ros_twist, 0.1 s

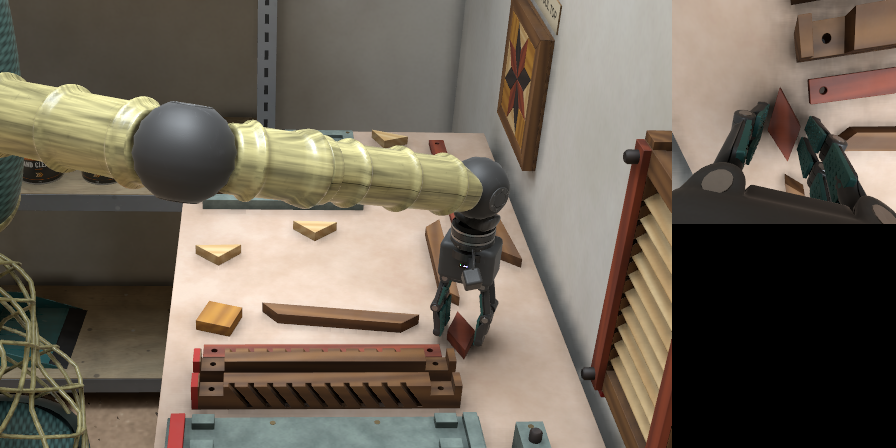R 850 -392 31, 0 0 -100, -86 51 0, 49. Base. Camera 407 -1704 1005, 16 85 -51, 99 -16 4

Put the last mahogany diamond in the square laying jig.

twist: {linear: {x: 0.002, y: -0.003, z: -0.002}, angular: {x: 0.00, y: 0.00, z: 0.00}}
gripper: {position: 0.034}
cmd_vel: {linear: {x: 0.000, y: 0.000}, angular: {z: 0.00}}
